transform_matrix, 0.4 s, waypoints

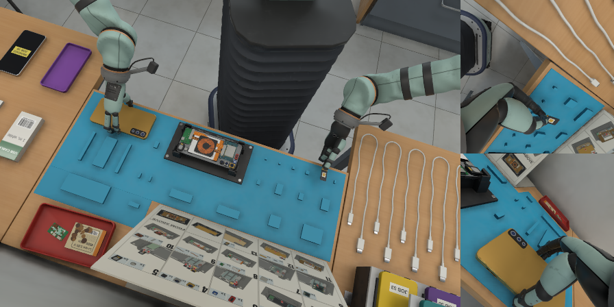R 259 -447 11, 1 0 -100, 92 -39 1, 70, tips 12 -2 104, 17 80 105, 4 81 105. L 431 65 40, 86 -51 -6, 9 4 99, 0, tips 14 -35 104, 15 -44 105, 5 -38 52. Base. Camera 647 -244 724, -36 10 -93, 7 99 8
right matrix: 0.389 0.921 0.013 0.259 0.921 -0.389 -0.004 -0.447 0.001 0.013 -1.000 0.011; gripper: 0.070; thumb: 0.012 -0.002 0.104; index: 0.017 0.080 0.105; middle: 0.004 0.081 0.105
left matrix: 0.504 0.091 0.859 0.431 0.860 0.044 -0.509 0.065 -0.084 0.995 -0.056 0.040; gripper: 0.000; thumb: 0.014 -0.035 0.104; index: 0.015 -0.044 0.105; middle: 0.005 -0.038 0.052
base: 0.000 0.000 0.000

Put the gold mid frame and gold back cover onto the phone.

right matrix: 0.389 0.921 0.011 0.259 0.921 -0.389 -0.003 -0.448 0.002 0.012 -1.000 0.019; gripper: 0.055; thumb: 0.014 0.031 0.102; index: 0.017 0.058 0.105; middle: 0.003 0.069 0.105
left matrix: 0.504 0.092 0.859 0.431 0.860 0.043 -0.509 0.064 -0.084 0.995 -0.057 0.040; thumb: 0.016 -0.043 0.101; index: 0.016 -0.034 0.101
